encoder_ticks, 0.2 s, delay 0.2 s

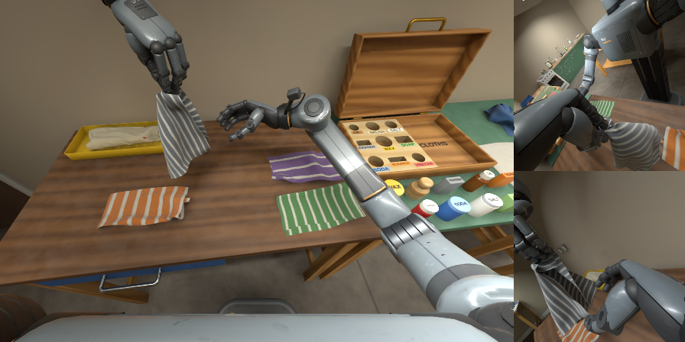R joints 33 26 -25 87 -83 56 -161, 534 76 1076, -43 83 -34, 89 46 1, 54, tips 17 12 123, 27 81 124, 6 83 124, -16 83 121. L joints 101 73 -75 87 148 -97 -76, 514 185 1206, 0 0 -100, 52 85 0, 0, tips 16 -34 124, 24 -50 125, 6 -50 126, -13 -48 121. Torso joints 667. Base. Head 0 52. Camera 126 0 1414, 62 0 -79, 0 -100 0
2428,2344,1766,3040,1100,2683,217,54,17,12,123,27,81,124,6,83,124,-16,83,121,3202,2879,1194,3041,3728,942,1186,0,16,-34,124,24,-50,125,6,-50,126,-13,-48,121,667,0,0,2048,2049,2640

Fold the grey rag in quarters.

2410,2339,1747,3069,1079,2660,233,37,17,19,123,26,73,124,6,74,124,-15,72,121,3202,2879,1194,3041,3728,941,1185,0,20,-66,110,23,-31,116,6,-39,120,-12,-48,121,667,0,0,2048,2051,2639
